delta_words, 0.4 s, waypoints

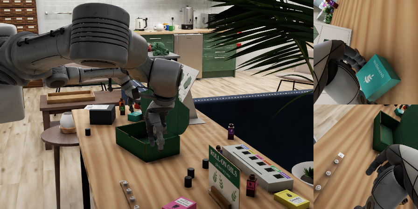R -7 397 1031, 4 98 -17, -23 17 96, 45, tips 12 9 132, 16 93 134, 7 47 80, -11 44 71. L -98 548 1853, 8 96 28, -80 -11 59, 70, tips 12 -7 134, 24 -94 135, 6 -94 135, -11 -95 131. Base. Camera 571, 0 26 97, 100 1 0

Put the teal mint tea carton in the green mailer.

R right 0 open 1t500500500i500500500m500500500r500500500 L right 0 close 9t501496500i500505500m500505500r500505500 B500500500
